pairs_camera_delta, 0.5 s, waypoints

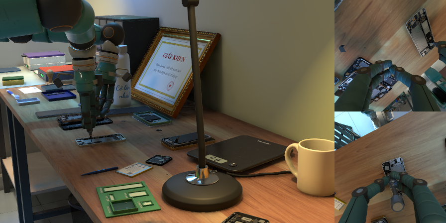R -212 33 1241, 3 97 25, -11 -24 96, 3, tips 0 -9 145, 12 9 146, -12 13 145. L -206 -1 1389, -18 98 1, -34 -5 -94, 0, tips 0 6 145, 12 -4 146, -12 -3 146. Base. Camera 391, -2 -97 -25

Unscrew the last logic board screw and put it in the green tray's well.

R: position x=+0 y=+2 z=+0 rotation rx=-0.1 ry=+0.0 rz=+0.1 grip=-3 thumb thumb_x=+0 thumb_y=+20 thumb_z=-11 index index_x=+0 index_y=-10 index_z=-5 middle middle_x=+0 middle_y=-23 middle_z=-11 | L: position x=+0 y=+0 z=+0 thumb thumb_x=+0 thumb_y=-2 thumb_z=-1 index index_x=+0 index_y=+2 index_z=-1 middle middle_x=+0 middle_y=+2 middle_z=+0 | base forward=+0 left=+0 turn_left=+0.0
